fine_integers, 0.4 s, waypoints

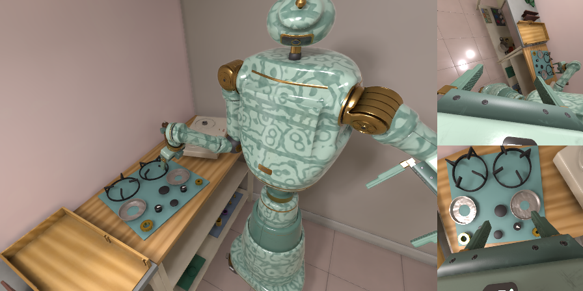R 301 -408 193, 5 -43 -90, -98 -18 3, 86. L 260 369 463, 53 -52 -67, -31 -85 41, 110. Base. Camera 686 335 842, -56 -59 -58, -70 71 -6
30073,-40847,19273,21571,-17850,4630,8600,25986,36903,46302,24720,-2282,8479,11000,0,0,0

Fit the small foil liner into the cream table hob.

25180,-44059,8732,19367,-21019,3499,8600,25994,36899,46302,24721,-2283,8479,11000,1,-2,0
